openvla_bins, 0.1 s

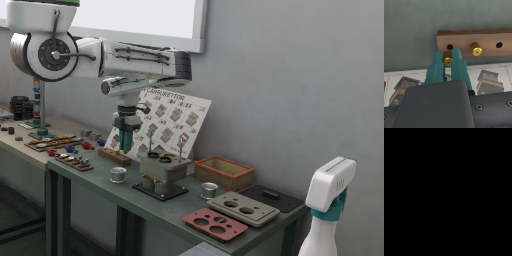R -245 69 1443, -9 97 24, -81 -21 55, 13. Base. Camera 1306, 8 -97 -24

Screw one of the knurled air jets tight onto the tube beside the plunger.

141 120 119 129 123 127 21 128 128 128
